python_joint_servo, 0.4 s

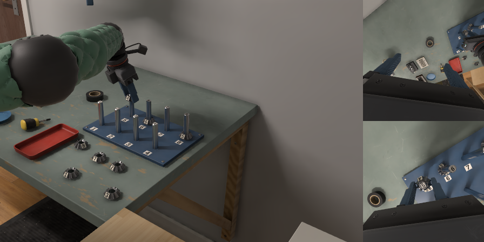R joints 101 7 -104 88 -95 68 -120, 804 228 85, 29 12 -95, 39 -92 0, 39. L joints -24 128 30 102 123 -83 28, 703 456 344, 0 0 -100, 0 -100 0, 110. Torso joints 584. Camera 688 -911 625, 21 85 -48, 97 -23 3
right.servo_j([1.758, 0.123, -1.809, 1.532, -1.660, 1.190, -2.088])
right.gripper.move(0.039)
left.servo_j([-0.421, 2.233, 0.521, 1.779, 2.155, -1.456, 0.485])
left.gripper.move(0.110)
torso.move(0.584)

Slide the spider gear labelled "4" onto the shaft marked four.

right.servo_j([1.811, 0.182, -1.783, 1.561, -1.602, 1.219, -2.157])
right.gripper.move(0.000)
left.servo_j([-0.422, 2.234, 0.521, 1.778, 2.156, -1.456, 0.485])
